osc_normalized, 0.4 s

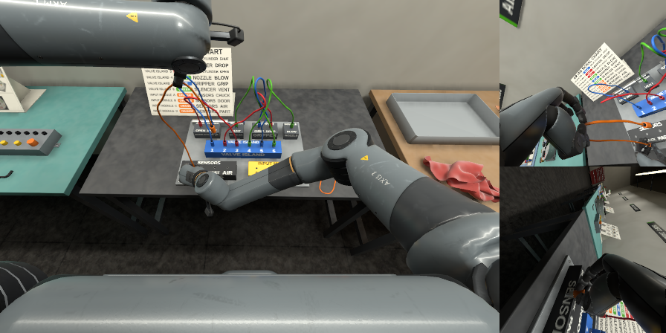R 493 195 76, 63 -8 -77, 19 98 6, 4, tips 15 37 122, 24 56 124, 6 60 125, -13 52 121. L 525 167 441, -10 32 -94, -94 -33 -1, 0, tips 18 -38 108, 24 -52 109, 6 -45 63, -14 -43 56. Base. Head 0 57. Camera 120 0 714, 54 0 -84, 0 -100 0

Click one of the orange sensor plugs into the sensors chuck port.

[-0.002, -0.005, 0.028, 0.000, 0.000, 0.000, 1.00, 0.006, 0.001, 0.001, 0.000, 0.000, 0.000, 0.000, -0.007, -0.007, 0.000, 0.000, 0.000, -0.006, 0.001, 0.009, 0.000, 0.000, 0.000, 0.99, 0.000, 0.000, 0.000, 0.000, 0.000, 0.000, 0.000, 0.000, 0.000, 0.000, 0.000, 0.000, 0.000, 0.000, 0.000, 0.000, 0.000]
